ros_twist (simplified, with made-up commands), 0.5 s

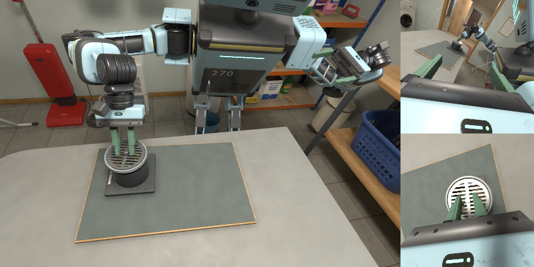R 545 -373 138, 47 2 -88, 3 -100 0, 26. L 311 242 279, 27 -96 -7, -93 -28 26, 110. Base. Camera 893 -223 590, -67 9 -73, 5 100 8

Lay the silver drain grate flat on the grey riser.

right_twist: {linear: {x: -0.082, y: 0.021, z: 0.115}, angular: {x: 0.00, y: 0.00, z: 0.00}}
right_gripper: {position: 0.060}
left_twist: {linear: {x: 0.000, y: 0.000, z: 0.000}, angular: {x: 0.00, y: 0.00, z: 0.00}}
left_gripper: {position: 0.110}
cmd_vel: {linear: {x: 0.000, y: 0.000}, angular: {z: 0.000}}
